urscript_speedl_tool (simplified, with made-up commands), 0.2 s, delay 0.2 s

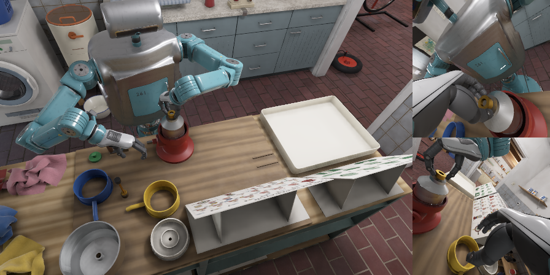R -232 712 469, 17 99 -1, 98 -17 -7, 58, tips 15 11 124, 24 83 125, 6 84 126. L -113 708 676, 0 100 0, 79 0 -61, 32, tips 15 -23 125, 24 -70 125, 7 -70 126. Base. Camera 1767, 3 79 61, 100 -4 0

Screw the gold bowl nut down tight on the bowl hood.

right: speedl(in_tool([0.000, 0.000, 0.000, 0.00, 0.00, 0.00]), a=5)
right: rq_move(100)
right: set_thumb([0.000, 0.000, 0.000])
right: set_index([0.000, 0.000, 0.000])
right: set_middle([0.000, 0.000, 0.000])
left: speedl(in_tool([0.000, 0.001, 0.002, -0.02, 0.02, -2.04]), a=5)
left: rq_move(156)
left: set_thumb([0.000, -0.005, 0.000])
left: set_index([0.000, 0.000, 0.000])
left: set_middle([0.000, -0.005, 0.000])
set_base([0.000, 0.000, 0.00])
